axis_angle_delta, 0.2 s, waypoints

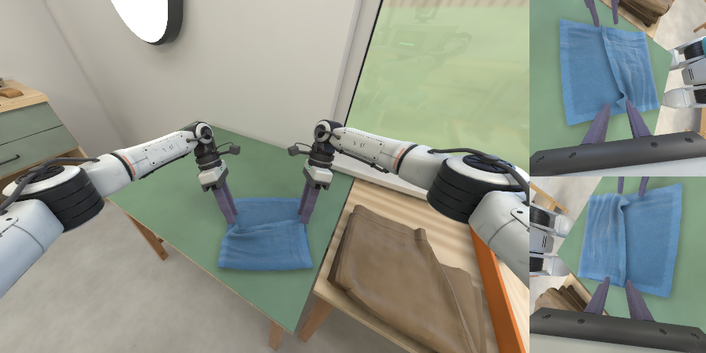R 522 -120 47, -37 19 -91, 93 -1 -38, 37. L 522 103 47, -36 -29 -88, -93 0 38, 37. Base. Head 0 41. Camera 154 0 531, 75 0 -66, 0 -100 0

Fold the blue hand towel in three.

right position: 1.3 0.0 1.1; rotation: -0.21 -0.97 0.12 4.6; gripper: 4.0
left position: 1.2 0.2 1.1; rotation: 0.49 -0.85 -0.18 5.3; gripper: 4.0
base: 0.0 0.0 0.0
